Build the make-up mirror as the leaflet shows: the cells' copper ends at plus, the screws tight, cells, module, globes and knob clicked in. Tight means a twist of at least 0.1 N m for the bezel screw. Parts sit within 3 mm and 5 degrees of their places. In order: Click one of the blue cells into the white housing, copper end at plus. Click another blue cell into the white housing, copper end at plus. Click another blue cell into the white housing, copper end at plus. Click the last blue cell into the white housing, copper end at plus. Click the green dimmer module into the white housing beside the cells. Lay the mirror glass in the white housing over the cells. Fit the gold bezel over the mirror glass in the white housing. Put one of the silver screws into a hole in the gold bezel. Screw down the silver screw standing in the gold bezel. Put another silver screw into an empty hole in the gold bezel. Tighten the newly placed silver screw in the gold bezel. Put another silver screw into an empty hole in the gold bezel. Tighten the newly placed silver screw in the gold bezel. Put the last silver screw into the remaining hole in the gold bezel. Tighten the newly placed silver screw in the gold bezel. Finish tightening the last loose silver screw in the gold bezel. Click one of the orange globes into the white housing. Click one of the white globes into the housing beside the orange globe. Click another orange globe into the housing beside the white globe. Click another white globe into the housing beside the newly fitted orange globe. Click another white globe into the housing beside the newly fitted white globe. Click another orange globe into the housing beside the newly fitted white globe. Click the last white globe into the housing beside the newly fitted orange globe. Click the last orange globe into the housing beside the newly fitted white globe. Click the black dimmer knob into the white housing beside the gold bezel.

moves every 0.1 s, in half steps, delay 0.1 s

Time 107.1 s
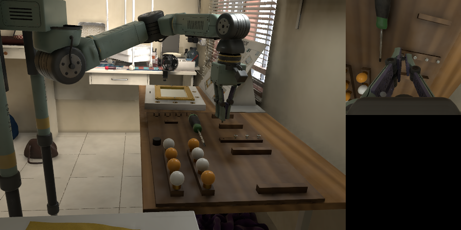C520 R540570455500600500593499536008e483515523

R478500553500430500500
R475500556500424502500
R475500556500424502500
R477500555500424500500e458510537
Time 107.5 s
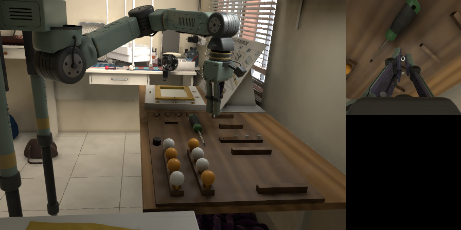C520 R535570466500600500562500578007e473511530

R477500555500424500500e460520537
R479502557500424500500e455504530
R481500557500424500500
R485500558500424500500
